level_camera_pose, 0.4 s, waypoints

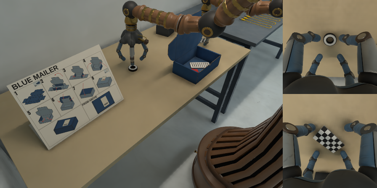R 422 727 1385, 0 100 0, -94 0 -33, 120, tips 0 -70 179, 70 0 179, 0 69 179, -70 0 179. L -57 667 1044, 0 100 0, 2 0 -100, 81, tips 0 50 179, 51 0 179, 0 -50 179, -50 0 179. Base. Camera 748, -1 68 74, 100 1 0
R606682596500600500406500467120t500500500i500500500m500500500r500500500 L486667511500600500502500400081t500500500i500500500m500500500r500500500 B500500500

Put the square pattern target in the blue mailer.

R606682596500600500405500468095t500513500i487500500m500487500r513500500 L486667511500600500503500400081
